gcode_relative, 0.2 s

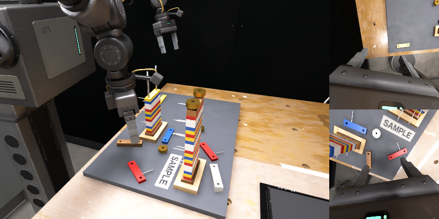R 424 -187 124, 8 5 -100, 48 -88 0, 89. L 425 348 219, 27 -13 -95, -44 -90 0, 89. Base. Camera 612 -628 436, -19 86 -48, 98 21 -1

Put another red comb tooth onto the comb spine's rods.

T1 G91 G1 X10.3 Y-24.1 Z-32.3 A-1.1 B1.2 C6.9 S88.8
